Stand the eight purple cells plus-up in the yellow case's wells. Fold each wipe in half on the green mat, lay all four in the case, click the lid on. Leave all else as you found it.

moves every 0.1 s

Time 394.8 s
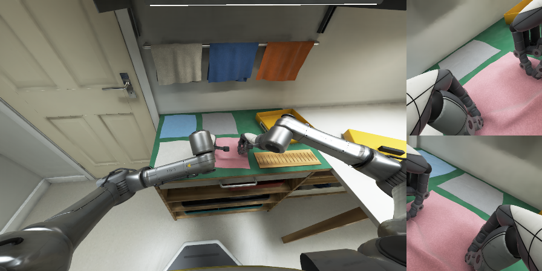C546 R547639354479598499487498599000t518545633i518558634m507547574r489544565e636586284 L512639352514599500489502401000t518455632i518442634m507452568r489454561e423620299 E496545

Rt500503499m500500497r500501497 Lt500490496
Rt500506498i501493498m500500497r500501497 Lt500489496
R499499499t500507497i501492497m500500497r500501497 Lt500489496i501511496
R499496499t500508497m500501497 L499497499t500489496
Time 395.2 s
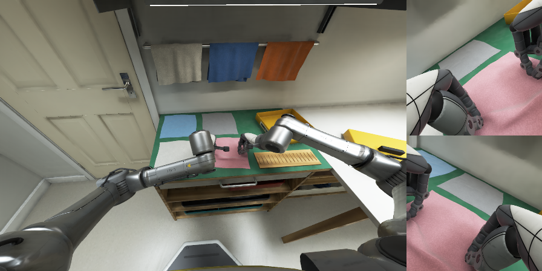C546 R547639354479598499487498599000t518545633i518557634m507547570r489546561e636585284 L512639352514599500489502401000t518453632i518444633m507452567r489453560e423620299 E496545

R499494499t500509497i501492497r500501499 L499494499t500490496i502511496
R499492499t500507498i501493498m500501498 L500492499t500491497i502510496
R500491499t500509497i501492497 L500491499t500491497
R500491499t500499501i500501501m500499512r500497511 L499492499t499506502i499495502m499501513r500504511
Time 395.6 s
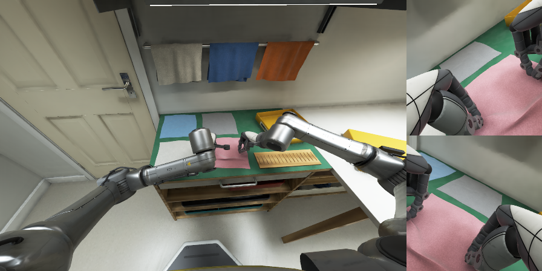C546 R547636354479598499487498599000t518545633i518557635m507548568r489546561e636584285 L512636352514599500489502401000t518454633i518443634m507452568r489453561e423619299 E496545

R499492499t500501501i500498501 L499492499t499502502i499499502
R499492500 L499492499t500500502
R499492500t500506498i501493498m500500502r500500501 L500492499i500504500
Rt501508497i501492497m500500496r500500497 Lt500496499i501505499
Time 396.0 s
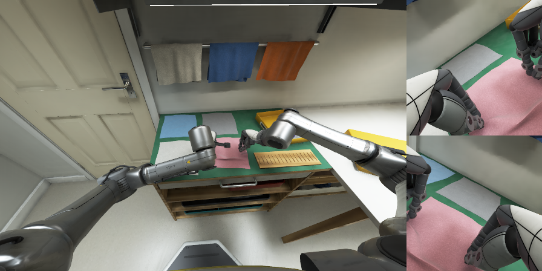C546 R547633354479598499487498599000t517544635i518556636m507547580r489543571e636582285 L512633352514599500489502401000t517456635i518442636m506453580r489457571e424618300 E496545

R499498498t501506498i501495498m500500496 L499497499t501489496i502512496m500500497r500499498
Rm500500496r500500497 Lt502483493i503518493r500500497
Rm500500497r500501497 Lt501492497i502509497m501500497r500500497
Lt501497499i501504499m501500497r500500497
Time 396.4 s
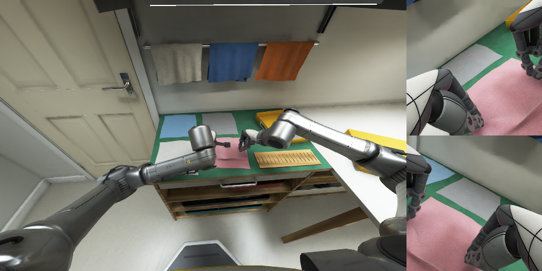C546 R547633354479598499487498599000t518545634i518557636m507547574r489544566e637582285 L512633352514599500489502401000t518455634i518443636m507453577r489457568e424618301 E496545

Ri501495499 Lt500499499i501500500m500500498
Rt501505499 Lt498512502i499484503m499501513r500502505
Lt495527503i500464503m498491538r499500531
Ri501495498 Lt493541501i504454499m499460554r498471558
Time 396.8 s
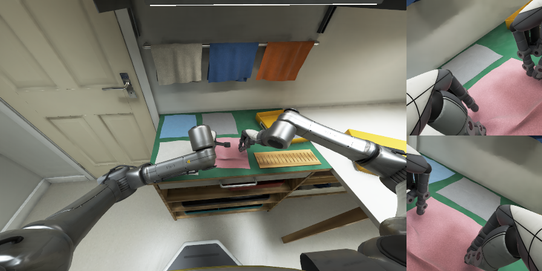C546 R547633354479598499487498599000t517544635i518556636m507547574r489544566e637582285 L512633352514599500489502401025t514474637i518416639m506450605r489460589e424618301 E496545

Rt501504499i501497499 Lt494540498i505463496m500437542r498440555
Rt501503498i500498499m500500501r500500501 Lt496528496i506479496m501449518r500433528
Rt500501499i499501500m500500503r500500503 Lt498515497
Ri499502500m500500504r500499504 Lm501491499r501483498
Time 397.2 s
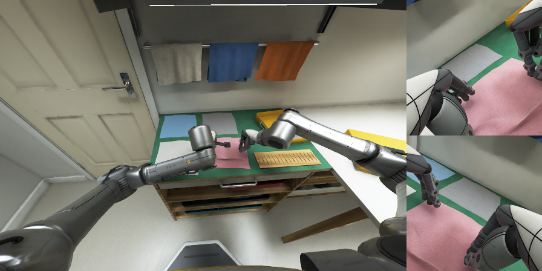C546 R547633354479598499487498599000t517542635i518555635m507547576r489544568e637582285 L512633352514599500489502401103t509509633i524388635m506391635r488389632e424618301 E496545

Rt501504499i500501500m500500504
Li500499500
Rt500502499i500505501m500500502
Rt498489502i499521504m499500513r500499506
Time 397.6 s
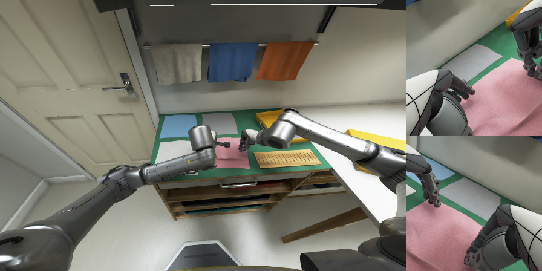C546 R547633354479598499487498599000t517541635i518556636m507547580r489543570e637582285 L512633352514599500489502401104t509511633i525388635m507388635r488387631e424618301 E496545

Rt495472502i502541503m498516539r499501528
Rt493460500i503551498m499549551r498529555
Rt494461497i505533497m501561538r498559553
Rt496475496i505517497m502546514r500566527
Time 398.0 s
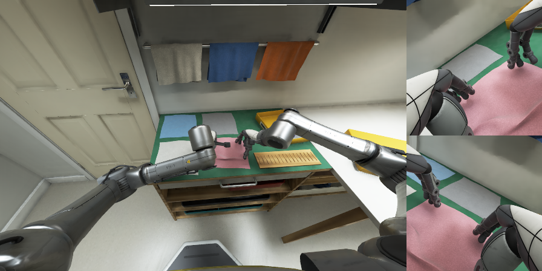C546 R547633354479598499487498599089t510497635i522605637m506600636r487585633e637582285 L512633352514599500489502401104t509511633i525387635m507388635r488387631e424618301 E496545

Rt498487497i504511497m501520501
Ri502507498m500507500r501516498
Rt500499500m499500500r501502499 Lt500498501i500502501m500501501
R499500500501497496500t501507501i500498500m500495500r500496500 L500500502500502502500t501493501i500505501m500505500r500504500
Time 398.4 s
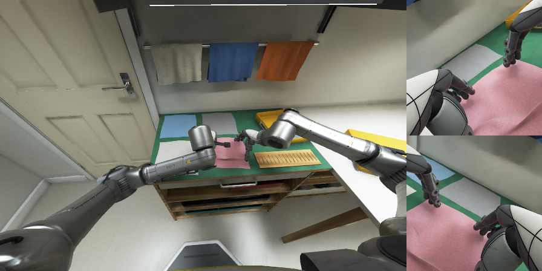C546 R547633354480598499487498599103t509490633i525612635m506611636r489611631e637582285 L512633352514599500489502401104t509510633i525389635m507388635r488387631e424618301 E496545

R499501501501493491500t501508501i500495501m500496500r500495500 L502502506500506506500t501492501i500506501m500506500r500507500
R499503502501491488500t501509500i500493500m500494500r500494500 L503504508500507508500t502490501i500506500m500507500r500510500
R499504503501491489500t501503500i500492500 L502506506500505506500t501493500i501504498m500505500r500505500
R499504501501494492500t501504500i500497500m500495500r500495500 L501505503500503503500m500505500r500505500
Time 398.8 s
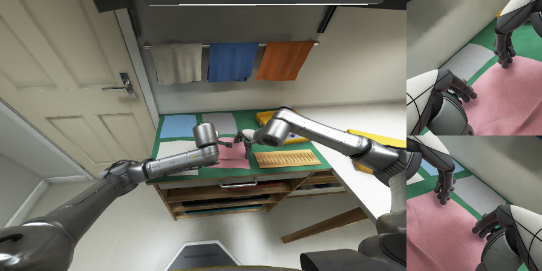C546 R547635355495600499475500597087t510500634i525602636m506604635r489604631e634581290 L513635355504600499481500402083t511498635i525400636m507397635r488396631e425614304 E496545

R499504499t501504500i500496500m500495500r500495500 L500503500t500503498i500499499m500505500r500504500
R499503499t500501500i500499500m501500500r500496500 L500503499t500499500i500501500m500504500
R499503499t500506500i500496500m500499500 L499504499t500497500i500503500m500501500
R499503499t500501500i500500499m500498500 L499504499t500490501i500507500m500501500
